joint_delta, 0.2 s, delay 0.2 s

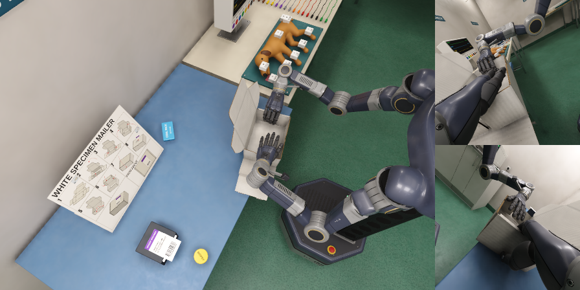R joints 15 45 -17 54 71 -104 -91, 520 -93 824, -4 36 -93, -19 91 36, 11, tips 16 34 124, 21 61 126, 4 59 125, -12 58 121, -28 69 109. L joints 41 30 -45 83 79 -90 -62, 449 93 816, -9 -38 -92, -22 91 -36, 28, tips 50 -106 74, 27 -143 97, 4 -154 102, -18 -145 97, -40 -123 85. Torso joints 517. Base. Camera 407 691 1923, 23 -42 -88, -88 -48 0

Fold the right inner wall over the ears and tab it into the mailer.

R499496503491499499497501t500498500i500501500m500501500r500501500l500501500 L499499500499500502498501t500501500i500500500r500500500l500501500 T499 B500500500
